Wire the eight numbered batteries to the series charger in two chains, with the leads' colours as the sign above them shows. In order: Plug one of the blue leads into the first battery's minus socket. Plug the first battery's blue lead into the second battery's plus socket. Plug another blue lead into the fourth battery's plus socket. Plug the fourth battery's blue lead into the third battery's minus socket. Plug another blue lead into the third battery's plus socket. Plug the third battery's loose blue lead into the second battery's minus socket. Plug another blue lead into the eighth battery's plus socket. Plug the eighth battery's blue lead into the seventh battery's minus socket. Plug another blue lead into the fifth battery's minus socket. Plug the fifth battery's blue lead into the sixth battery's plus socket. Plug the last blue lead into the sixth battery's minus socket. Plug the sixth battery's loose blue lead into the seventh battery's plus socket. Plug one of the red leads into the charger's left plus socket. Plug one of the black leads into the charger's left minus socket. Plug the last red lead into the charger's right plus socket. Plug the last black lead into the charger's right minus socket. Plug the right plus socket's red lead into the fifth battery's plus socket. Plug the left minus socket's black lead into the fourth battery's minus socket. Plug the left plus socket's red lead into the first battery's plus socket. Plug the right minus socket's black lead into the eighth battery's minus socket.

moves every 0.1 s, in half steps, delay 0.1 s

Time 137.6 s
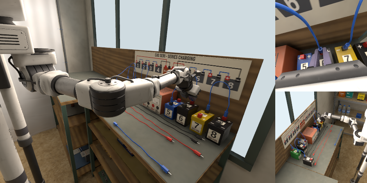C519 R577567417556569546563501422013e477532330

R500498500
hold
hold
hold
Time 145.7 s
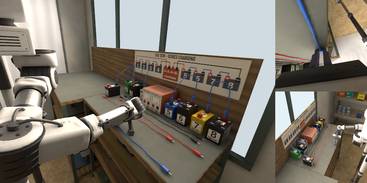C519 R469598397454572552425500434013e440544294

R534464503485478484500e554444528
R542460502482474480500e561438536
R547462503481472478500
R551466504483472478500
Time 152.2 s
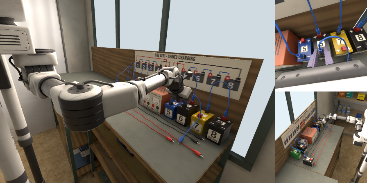C519 R561566405555571545564500423025e466531314

R498500499
R494494495
R488484489
R476470476497500505500
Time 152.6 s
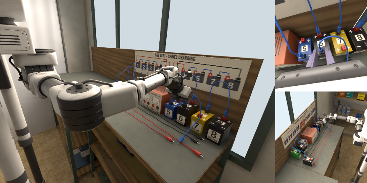C519 R561565404555571545564500423025e465531313

R464460463493498510500
R455456446486494517500e472452475
R451458433481490522500e473446479
R450468423478490525500e474450483
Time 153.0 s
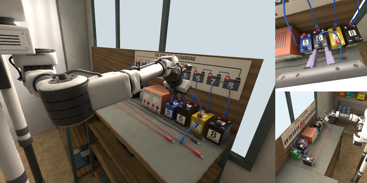C519 R553557395548578541565500424025e461525309

R451480418476490526500e477460486
R453492412476490526500e475466484
R455500411474488526500e478470488
R455516411474488526500e480478489
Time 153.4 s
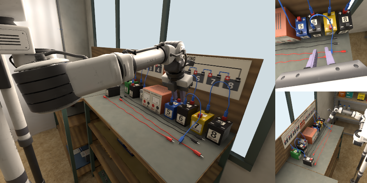C519 R543553378530590531571500429025e456516305

R457528417474490524500e485484492
R461542424474490524500e491484496
R469548436475490522500
R479544456480492516500
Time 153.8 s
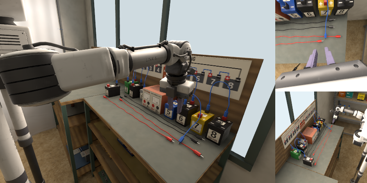C519 R535559362512598515576501435025e452512303

R489534476486496510500
R495518491
hold
R500500500
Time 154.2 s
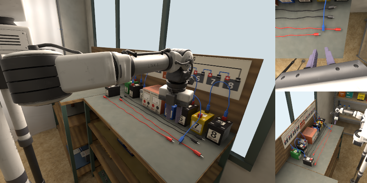C519 R532565357506600507578500437025e453513304

hold
R502502501499500502500
R512508507497502505500
R527516515497504511500
R552530527494506521500
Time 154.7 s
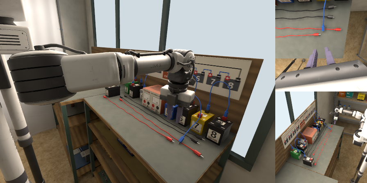C519 R534566358503600506577502436025e454513305

R571542536491508528500
R576554538490510530500e602526620
R568558532492510529500
R547552524492508523500
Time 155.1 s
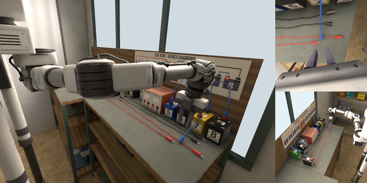C519 R547575365483599501572513432025e472517323

R525540514494504514500
R507522504498502507500
hold
R500500500
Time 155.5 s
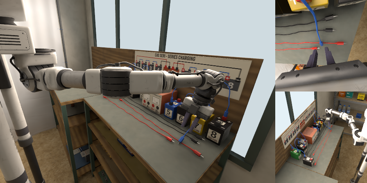C519 R552582367474596499568518429025e481523339

hold
R500504500
R498520499498500501500
R494538500496502501500
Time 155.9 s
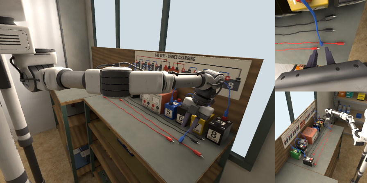C519 R552583367474597499568518429025e481523339

R490556501497502503500
R485562500e497522490
R487552500498500501500e495518489
R491530498e497514490
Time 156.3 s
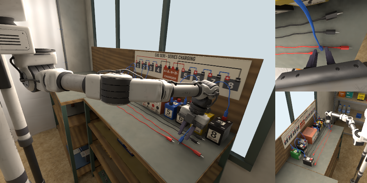C519 R549594367472596498567518428025e481528338

R496514499e499508496
hold
hold
R500500500500500500475
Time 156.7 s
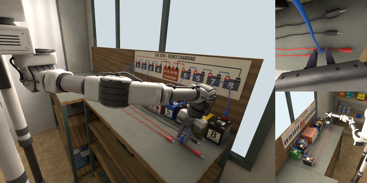C519 R549597367473596497567517428025e481530336

hold
hold
hold
hold
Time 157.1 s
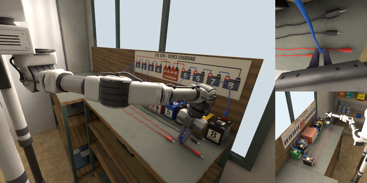C519 R549597367473596497567517428013e481529337

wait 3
R500490500503502497500
R500480500506502492500
R502464499510504485500
R503450503514506477500
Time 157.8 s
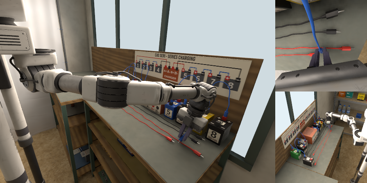C519 R549594367476597500567516428013e479529334

R506440507517506474500e464468442
R511440509519506474500
R516442512519506472500
R522446517517506472500
